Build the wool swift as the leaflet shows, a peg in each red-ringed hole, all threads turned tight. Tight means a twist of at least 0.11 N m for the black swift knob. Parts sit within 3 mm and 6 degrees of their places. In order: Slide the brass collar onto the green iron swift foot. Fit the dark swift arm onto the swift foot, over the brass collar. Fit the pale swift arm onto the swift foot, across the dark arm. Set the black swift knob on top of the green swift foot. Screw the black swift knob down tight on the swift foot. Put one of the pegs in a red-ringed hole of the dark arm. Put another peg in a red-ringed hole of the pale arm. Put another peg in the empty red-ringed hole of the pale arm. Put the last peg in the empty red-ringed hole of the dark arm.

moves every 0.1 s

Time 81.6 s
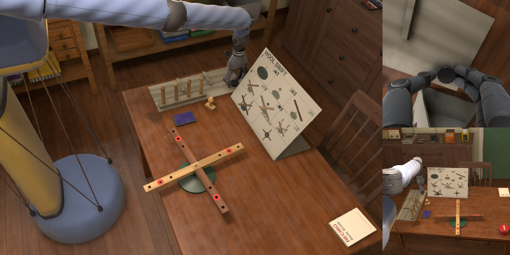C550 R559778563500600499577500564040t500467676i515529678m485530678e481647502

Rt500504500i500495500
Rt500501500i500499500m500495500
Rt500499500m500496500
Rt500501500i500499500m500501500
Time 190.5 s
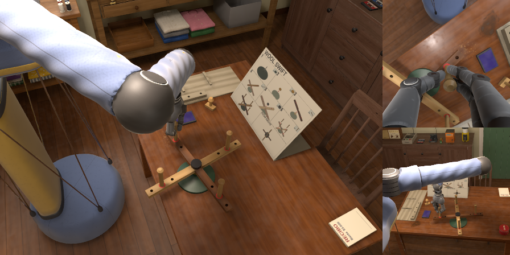C550 R485748457500600504526496596002t500487677i515510678m485514678e477609361

R499501501
hold
hold
hold
Rt500503499m500496499
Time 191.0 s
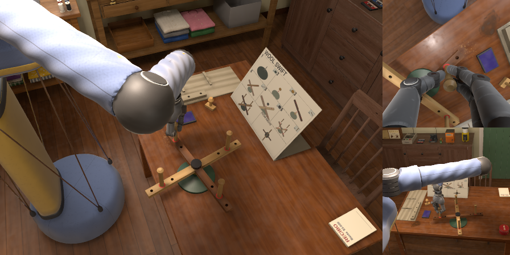C550 R486748457500600504526496596002t500487677i515510678m485514678e477609361

R498498501t500501500i500499500m500499500
Rt500499500i500502500m500501500
Rt500497500i500503500m500503500
Rt500496500i500505500m500504500
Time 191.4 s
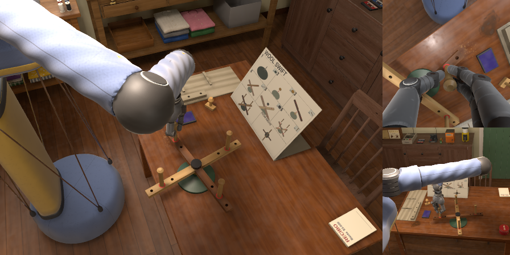C550 R485748457500600504526496596007t500485677i515512678m485517679e477609361

Rt500492500i500510500m500507500
hold
Ri500505500m500502500
hold
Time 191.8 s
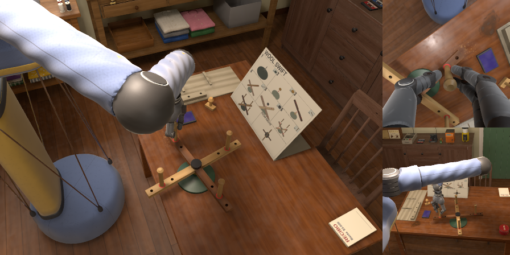C550 R485748457500600504526496596021t500478677i515520678m485522679e477609361

hold
Rm500499500
hold
R499498501
hold
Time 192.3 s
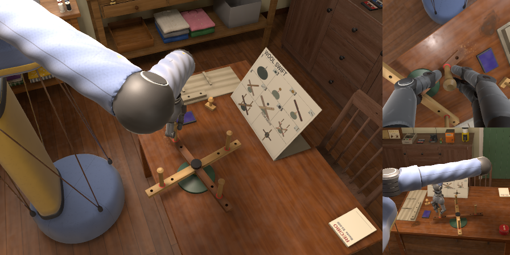C550 R485748457500600504526496596020t500478677i515520678m485521678e477609361

hold
hold
hold
R499489500t500493500i500507500m500507500
R499479500t500485500i500516500m500515500
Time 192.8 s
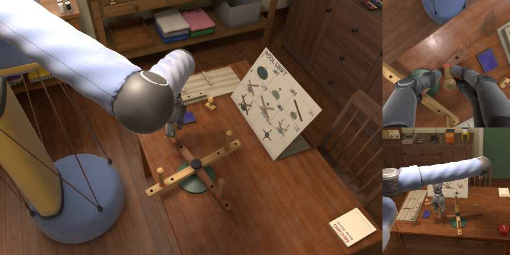C550 R485748457500600504526496596021t500477677i515521678m485521678e477609360

R499468501t500478500i500523500m500523500e496484492
R498461500t500482500i500519500m500519500e495481491
R497454499500500499500e492477487
R494451495e488476483
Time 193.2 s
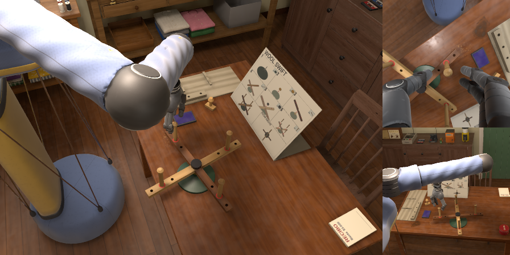C550 R485731457501600505526495596066t500455677i515543678m485544679e475601357

R486452485499500497500
R479458475499500495500
R472469467499500493500
R469478463499500492500
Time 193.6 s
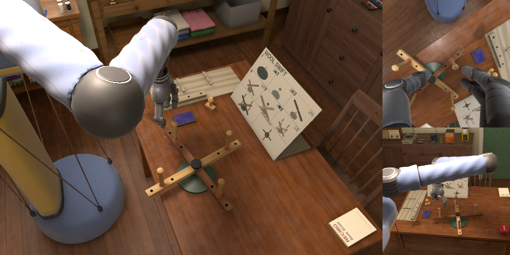C550 R478714448508600505526493596069t500454677i515545678m485545678e463594343

R471490468499500493500
R478499475498500494500
R487504486
R493505494499500498500
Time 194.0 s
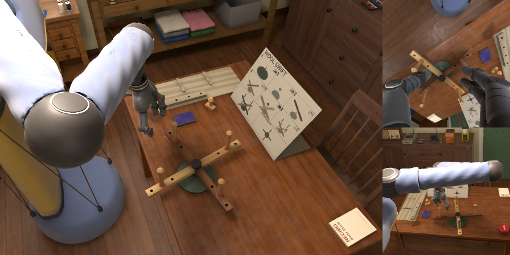C550 R469713436517599504525492597069t500454677i515545678m485545678e451596333

R496504498
R497502499
R498500500
hold
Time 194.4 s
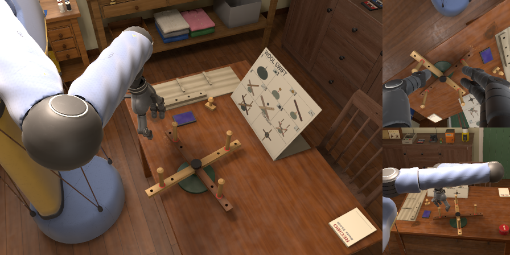C550 R469714436517598503525492597069t500454677i515545678m485545678e450596332

hold
hold
hold
hold
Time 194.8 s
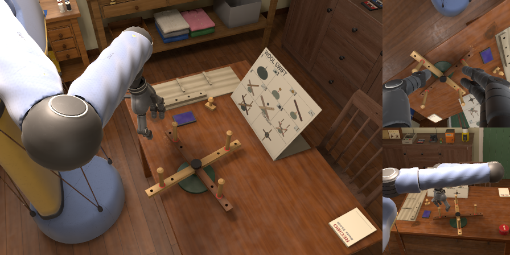C550 R468714436517598503525492597069t500454677i515545678m485545678e450597332

hold
hold
hold
hold
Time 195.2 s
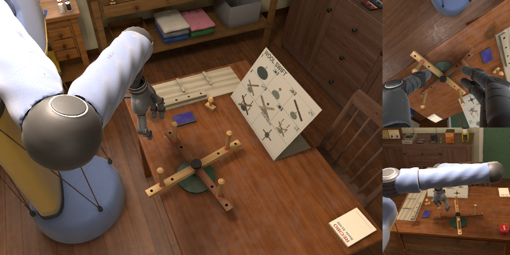C550 R468714436517598503525492597069t500454677i515545678m485545678e450596332

done
